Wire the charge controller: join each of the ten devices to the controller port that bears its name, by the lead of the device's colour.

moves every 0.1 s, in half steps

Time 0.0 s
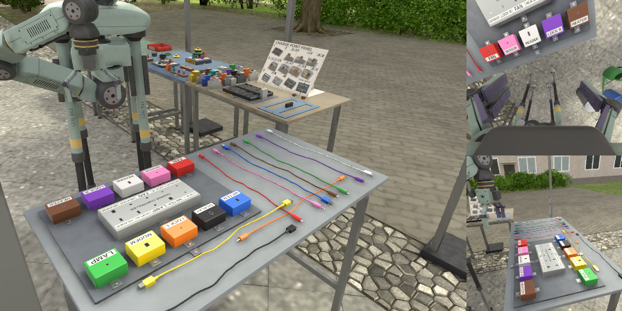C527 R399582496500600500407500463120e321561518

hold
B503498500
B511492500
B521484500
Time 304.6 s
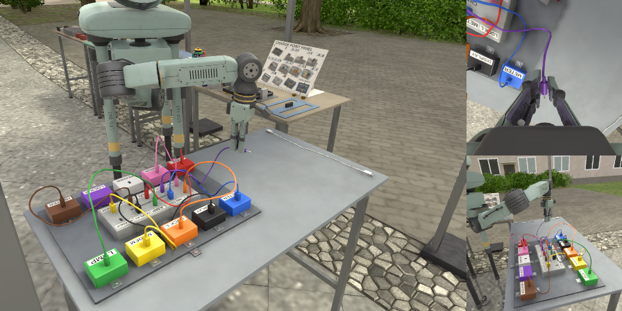C527 R506614489492600504542500591012e421563480

R451544453515564525500
R460570458520554525500
R478584474521532524500
R493586489518512520500e531540486
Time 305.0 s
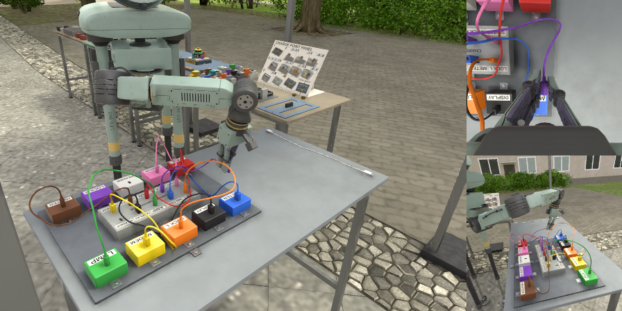C527 R497627480479595524574499567012e420569477

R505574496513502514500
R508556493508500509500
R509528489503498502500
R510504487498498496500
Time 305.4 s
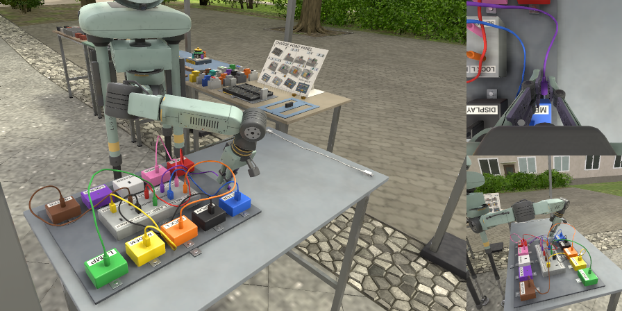C527 R498639479472591531574500567012e427575476

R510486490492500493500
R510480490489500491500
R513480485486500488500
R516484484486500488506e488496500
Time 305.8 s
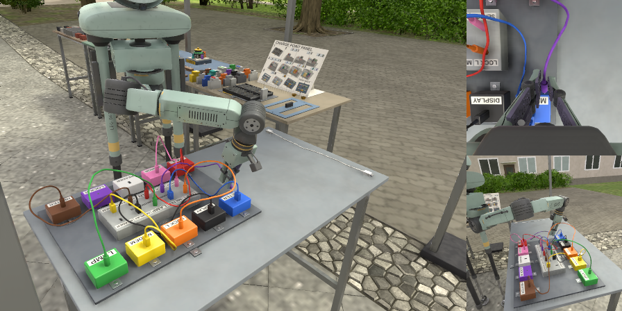C527 R500636477478594525574500567012e425573476

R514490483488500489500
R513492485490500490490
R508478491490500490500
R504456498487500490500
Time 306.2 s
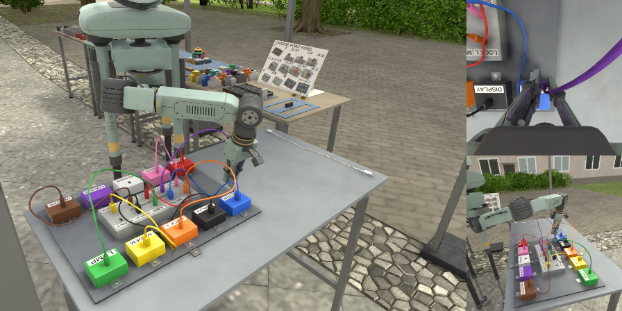C527 R503633474485597518574500567012e423572477

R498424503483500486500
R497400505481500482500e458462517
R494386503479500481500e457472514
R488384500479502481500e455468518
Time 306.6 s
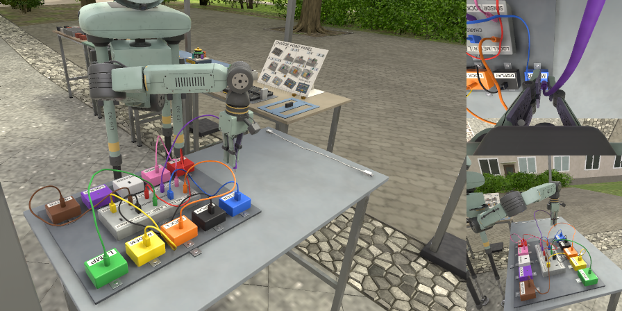C527 R502613474498600503574500567011e415563480

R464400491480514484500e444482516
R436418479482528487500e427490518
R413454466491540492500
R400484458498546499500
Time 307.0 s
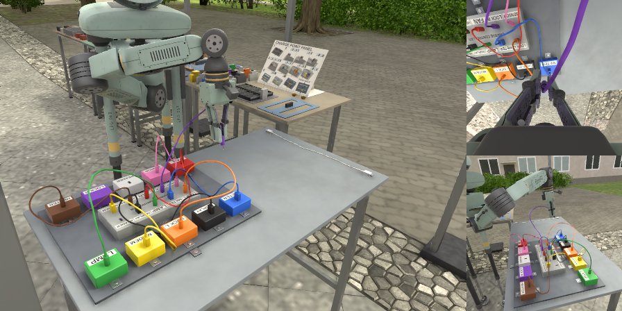C527 R490595470507599489585500552011e400560484

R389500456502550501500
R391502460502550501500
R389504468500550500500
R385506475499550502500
